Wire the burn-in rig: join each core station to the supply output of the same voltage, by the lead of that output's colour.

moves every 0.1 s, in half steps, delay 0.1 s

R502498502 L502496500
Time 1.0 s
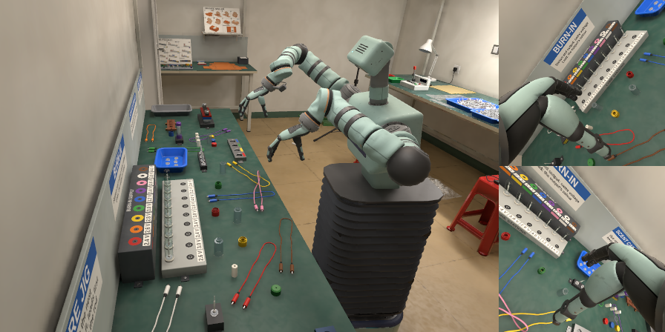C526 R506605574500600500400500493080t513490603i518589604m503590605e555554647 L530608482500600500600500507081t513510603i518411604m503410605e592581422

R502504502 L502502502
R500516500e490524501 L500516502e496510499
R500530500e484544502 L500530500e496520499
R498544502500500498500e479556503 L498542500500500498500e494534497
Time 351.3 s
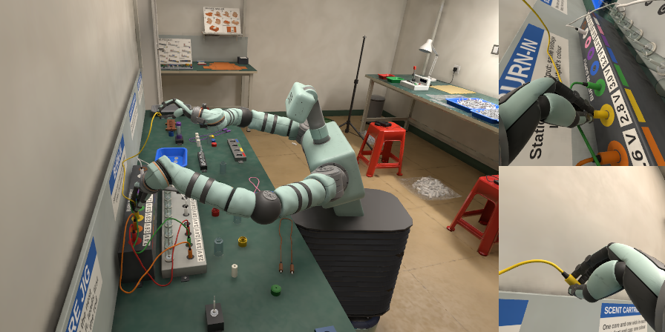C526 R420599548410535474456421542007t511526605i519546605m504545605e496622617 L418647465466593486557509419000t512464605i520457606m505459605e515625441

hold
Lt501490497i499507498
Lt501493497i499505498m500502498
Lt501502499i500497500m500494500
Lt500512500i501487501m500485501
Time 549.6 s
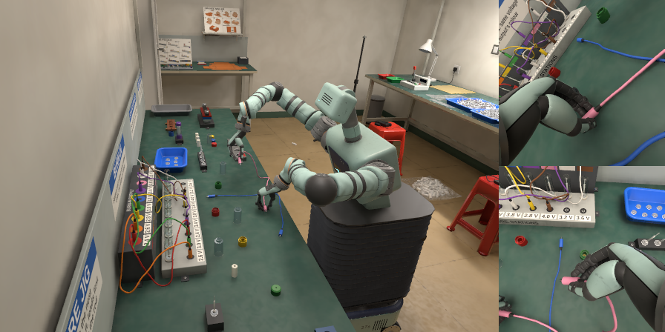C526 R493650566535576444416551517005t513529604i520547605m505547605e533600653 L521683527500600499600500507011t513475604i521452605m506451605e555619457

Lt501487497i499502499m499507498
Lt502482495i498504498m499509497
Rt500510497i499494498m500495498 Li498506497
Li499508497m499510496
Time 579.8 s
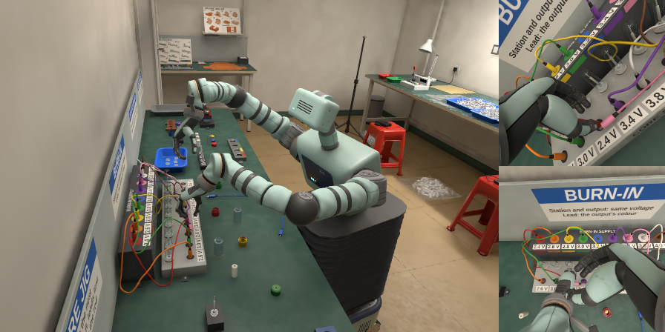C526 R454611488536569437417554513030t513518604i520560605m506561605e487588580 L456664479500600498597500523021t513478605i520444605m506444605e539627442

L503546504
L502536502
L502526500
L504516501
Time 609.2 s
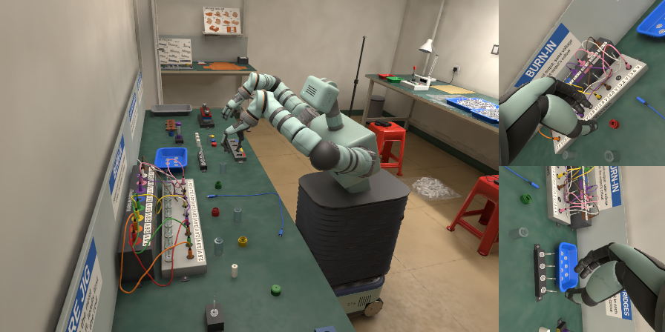C526 R478626629467589530431499427026t512519604i520559605m505559605e534602700 L488623528500600500598500520021t513478605i520444606m505444605e560604482

hold
hold
hold
R503496490494506497500t500498500i500502500m500502500 L513504494500502500500
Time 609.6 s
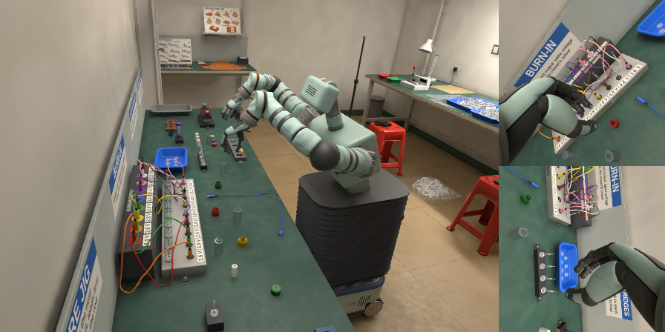C526 R478626628467589530431499427026t512519604i520559605m505559605e534602700 L488623528500600500598500520021t513478605i520444606m505444605e560604482

R501494476489512495500 L522514483500504500500
R496492455481520492500t500499500 L534526468500508500500
R494492439471528490500 L546538457500512500500
R495492429467532488500 L553544450498514500500
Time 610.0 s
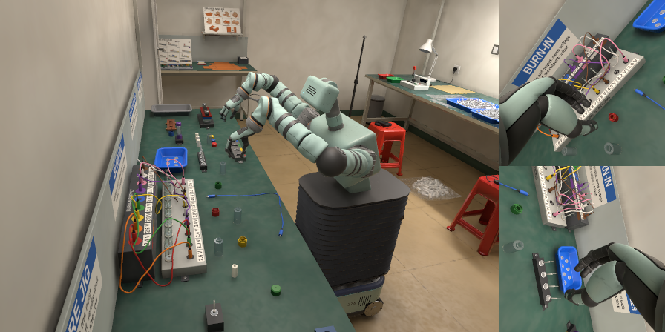C526 R477626619477595520421494439030t512518604i520561605m505561605e529599694 L494630522500600500599500514021t513478605i520444606m505444605e568608474

R495490429466534486500 L557544449498516500500
R495490429464536485500 L557546451500516500500
R495492429463536487500 L557546451498514498500
R495492429463536487500 L557546449498514498500
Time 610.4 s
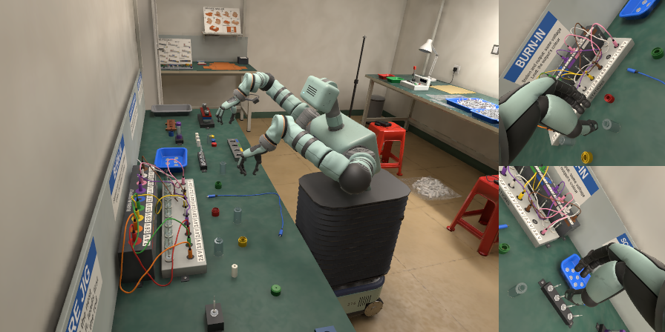C526 R476625602491600499407491465030t512518604i520561605m506561605e522595683 L507641510499600498600501502021t513478605i520444606m505444605e585615463

R495492431463534487500 L557546451500516500500
R495494431464534485500e481484447 L555546451498516500500
R495494431464536485500 L555546451498514498500
R495492431463536487500 L557546451498514498500
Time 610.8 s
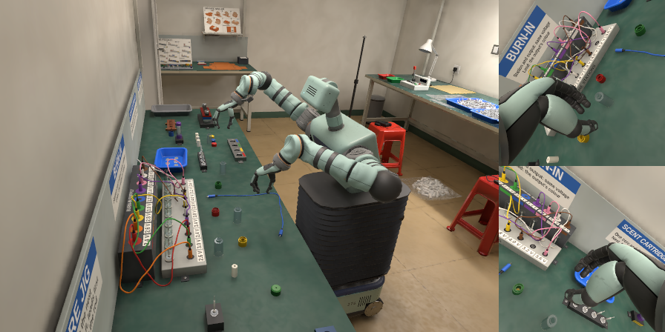C526 R474624585499596473400497494030t512518604i520561605m505561605e518591671 L519652499499600497600501491021t513478605i520444606m505444605e606615460

R495494431463534487500 L557544451498514500500
R496496433465534488500 L552542452500514500500
R498496439467532488500 L548540458500514500500
R498496455475524491500 L536530468498510500500
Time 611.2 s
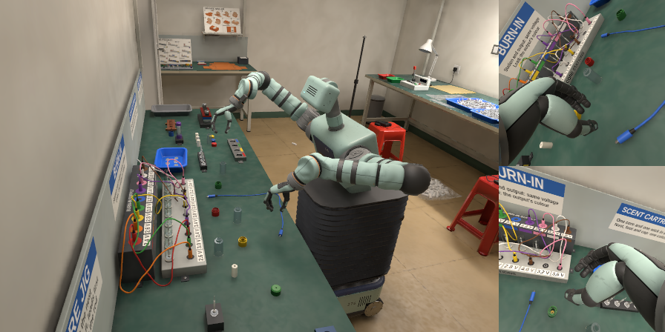C526 R473623569498586449402509519030t512518604i520561605m505561605e515589660 L530662488498600497598501480021t513478605i520444606m505444605e624609463

R499496474485514494500 L525518481498506498500
R501496490492506497500 L513506492
R502496500496502499500 L504498501500502500500
R502496502 L502496502
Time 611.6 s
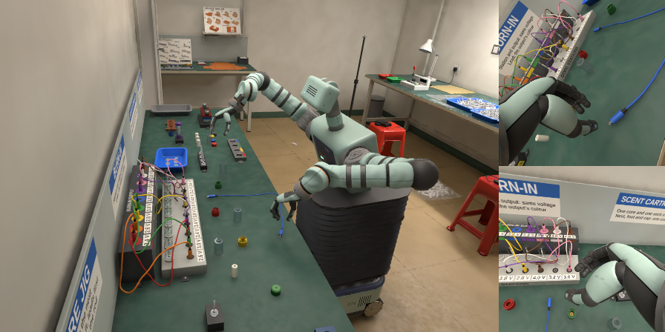C526 R473623565497582443404513525030t512518604i520561605m505561605e515589657 L533665485499600496597500477021t513478605i520444606m505444605e627607465

hold
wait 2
R501498506 L501496504
R501498508 L499496506
hold
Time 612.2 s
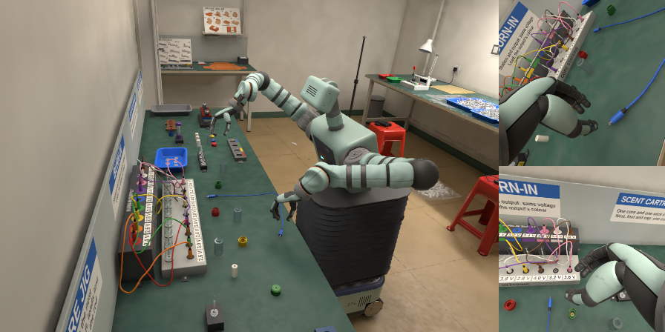C526 R473623565497582443404513525030t512518604i520561605m505561605e515589658 L533665486499600496597500477021t513478605i520444606m505444605e627607465

L502496502
hold
hold
L503504506
L504516513502500498500
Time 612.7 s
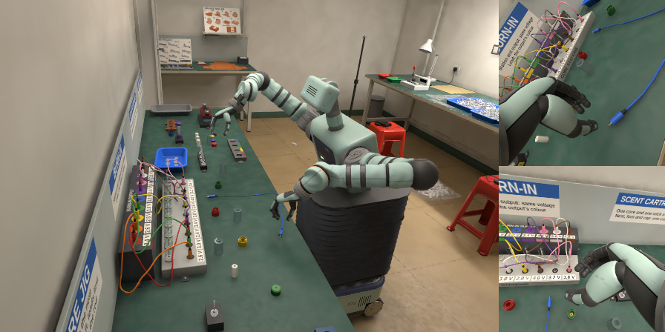C526 R473623565497582443404513525030t512518604i520561605m505561605e515589658 L533666486499600496597500477021t513478605i520444606m505444605e627607465

L504534517504500499500
L504548517504500501500
L503552510
L503546506
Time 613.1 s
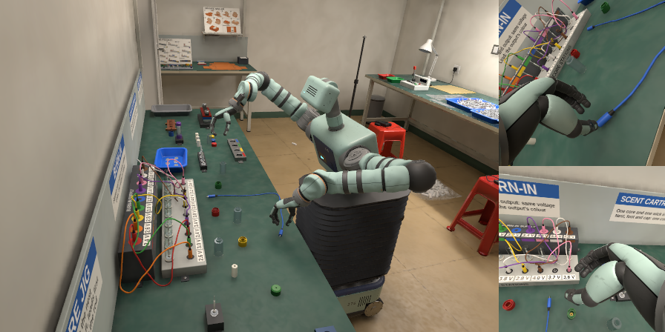C526 R473623565497582443404513525030t512518604i520561605m505561605e515589658 L534676489499600499597500477021t513478605i520444606m505444605e624609463

L503536504
L502526502500500500500
L502516500
L502508502
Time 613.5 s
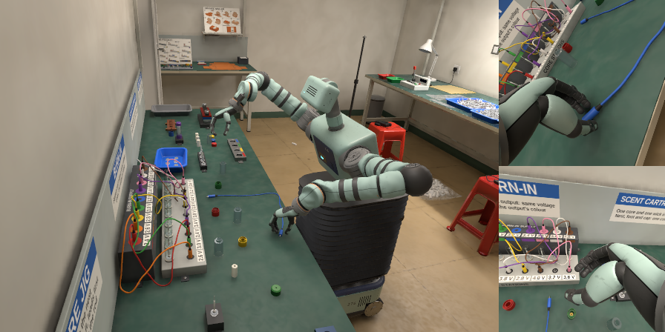C526 R473623565497582443404513525030t512518604i520561605m505561605e515589658 L534683489500600499597500477021t513478605i520444606m505444605e622611462

L502502502
hold
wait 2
Lt500496500i500504500m500502500
Lt500494500i500506500m500504500
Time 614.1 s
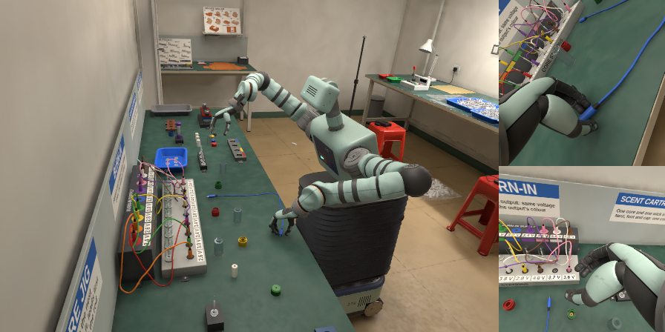C526 R473623565497582443404513525030t512518604i520561605m505561605e515589658 L534683489500600499597500477020t513477605i520444606m505444605e622611462

Lt500494500i500506500m500504501
Lt500494499i500506499m500504500
Lt500494500i500506500m500505500
Lt500499500i500501500m500506500
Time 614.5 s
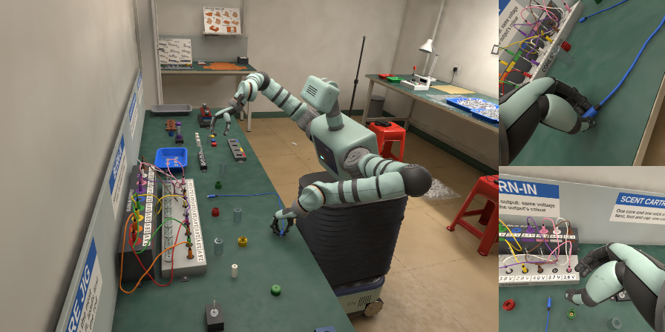C526 R473623565497582443404513525030t512518604i520561605m505561605e515589658 L534683489500600499597500477009t513472605i521450606m505449606e622611462

Lt500497499i499502499m500501499
L500498500t501490497i498505498m500503498
Lt502483494i498508497m500505497
Lt502482493i498509497m500507497
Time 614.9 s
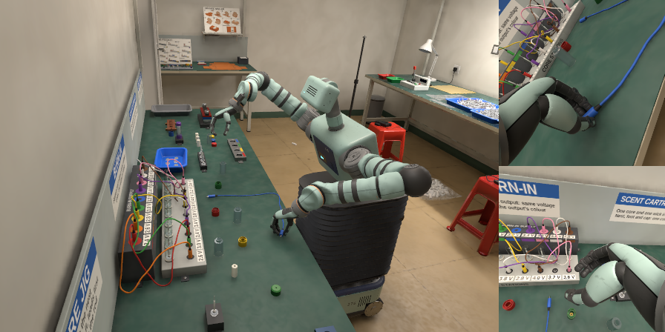C526 R473623565497582443404513525030t512518604i520561605m505561605e515589658 L534683489500600499597500477008t513471605i520451606m505450605e621611462

Lm500508496
Li499510497
R502498502 L502494502
R502498498 L502484502
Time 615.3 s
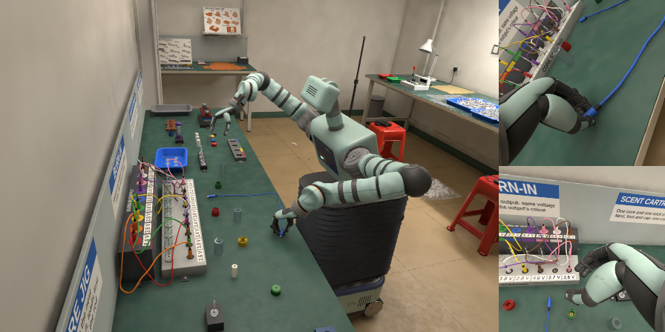C526 R473623565497582443404513525030t512518604i520561605m505561605e515589658 L534683489500600499597500477007t513470604i521451606m506451605e622611462

R505500493 L502470502
R506500487 L502448502
R508502481 L499428504502500502500
R509504477 L488426513505498509500
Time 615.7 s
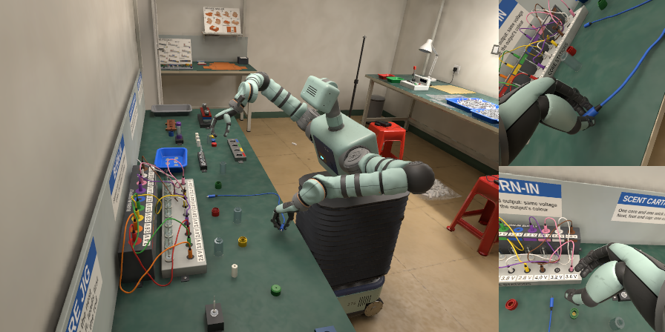C526 R474624562497582443404513525030t512518604i520561605m505561605e514589654 L534673489499600500597501477007t513471604i521452606m506451605e625608464

R507504475 L475432523510494519500
R507506475 L457444537516490532500
R509504475 L444458545523488541500
R509504477 L439466549524488545500
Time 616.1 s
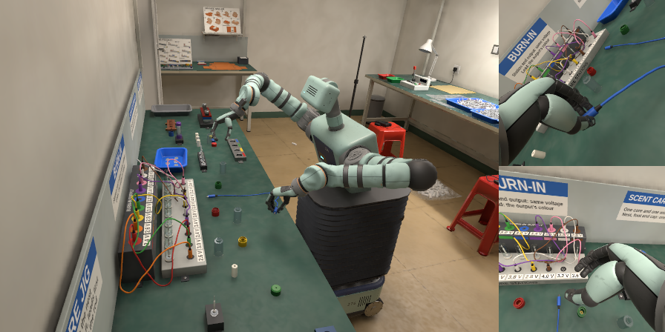C526 R475625556497582443404513525030t512518604i520561605m505561605e514589649 L524661496477597510596524485007t513471604i521452606m506451605e624608464

R509504479 L443468549522488545500
R509504479 L445470553523488543500
R509502477 L441468555524490545500
R509502477 L436466556524490549500e420558480
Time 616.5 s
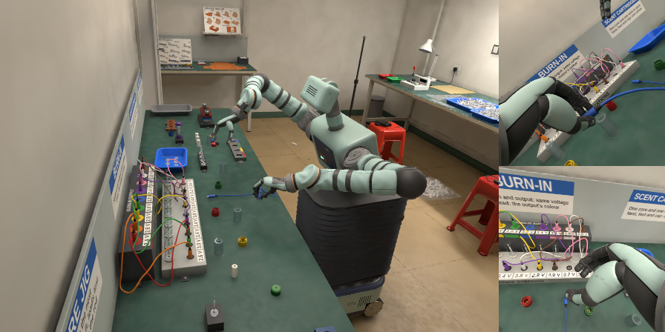C526 R477627550497582443404513525030t512518604i520561605m505561605e513589644 L510654507446581522583555500007t513471604i521452606m506451605e614615460

R509504477 L434466558526488550500e405572484
R509504477 L434466560528486552500
R507506475 L432466560528486552500
R509504475 L434466558526486552500
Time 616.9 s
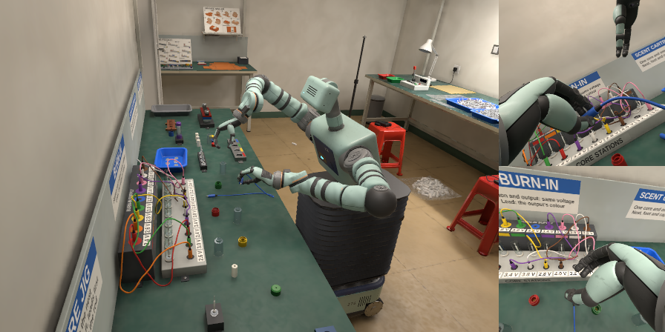C526 R478628544497582444404513525030t512518604i520561605m505561605e514589638 L493646520419551528557580521007t512471604i521452606m506451605e593634458

R509502477 L438470557526486550500e391622545
R508502483 L449476550521488541500e411600551
R507500489 L463482536514492530500e438570544
R505498495 L479490522508496517500
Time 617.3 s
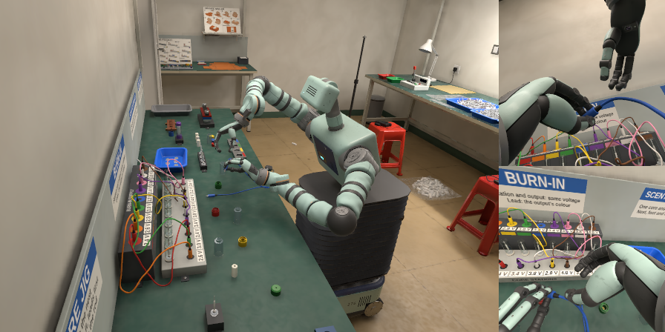C526 R480630540497582443404513525030t512518604i520561605m505561605e514589633 L481640529406520526529588538007t512471604i521452606m506451605e574654467

L495494509503498506500
L501496504
Lt503483494m499507497
R502498502
